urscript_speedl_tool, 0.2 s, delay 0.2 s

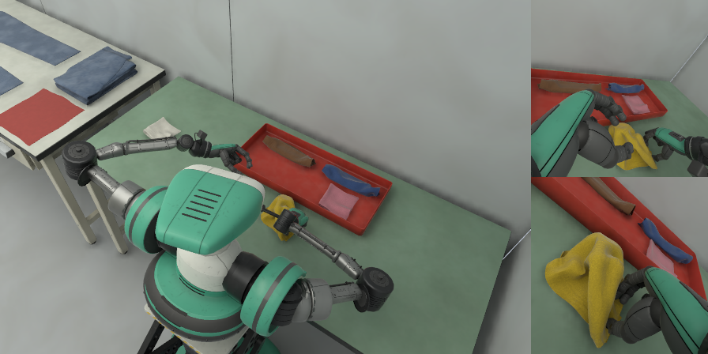R 122 1249 833, -3 100 3, 50 -1 87, 30, tips 15 24 125, 24 69 125, 6 69 125, -10 40 66, -21 39 60. L -50 1055 952, 66 52 -55, -64 0 -77, 35, tips 15 -22 124, 23 -72 125, 6 -72 125, -10 -41 66, -21 -39 60. Base. Camera 1274, 2 76 65, 100 -3 0

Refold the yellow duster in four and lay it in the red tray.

speedl(in_tool([0.003, -0.003, 0.016, 0.00, 0.00, 0.00]), a=5) # right
rq_move(175) # right
set_thumb([0.000, 0.000, 0.000]) # right
set_index([0.000, 0.000, 0.000]) # right
set_middle([0.000, 0.000, 0.000]) # right
set_ring([0.000, 0.000, 0.000]) # right
set_little([0.000, 0.000, 0.000]) # right
speedl(in_tool([0.000, 0.000, 0.000, 0.00, 0.00, 0.00]), a=5) # left
rq_move(163) # left
set_thumb([0.000, 0.000, 0.000]) # left
set_index([0.000, 0.000, 0.000]) # left
set_middle([0.000, 0.000, 0.000]) # left
set_ring([0.000, 0.000, 0.000]) # left
set_little([0.000, 0.000, 0.000]) # left
set_base([0.000, 0.000, 0.00])
